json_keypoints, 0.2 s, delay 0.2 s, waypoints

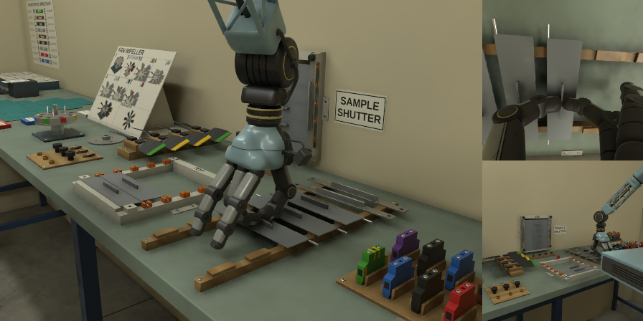R 613 -121 877, -6 -2 -100, -98 -18 6, 0, tips 0 -14 157, 30 109 169, 0 9 159, -30 108 169. Camera 214 -790 1225, 46 84 -29, 88 -48 0
{"arm": {"points": [620.2, -119.3, 997.0, 622.7, -119.7, 876.6, 603.1, -123.2, 877.9], "thumb": [0.0, -13.7, 156.5], "index": [30.3, 109.3, 169.2], "middle": [0.0, 8.8, 159.5], "ring": [-30.3, 107.8, 169.3]}}

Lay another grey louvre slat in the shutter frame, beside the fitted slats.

{"arm": {"points": [613.2, -100.7, 1040.4, 616.4, -100.2, 920.0, 596.1, -103.7, 921.2], "thumb": [0.0, -11.7, 156.5], "index": [30.3, 100.1, 173.9], "middle": [0.0, 4.8, 157.7], "ring": [-30.3, 97.8, 175.6]}}
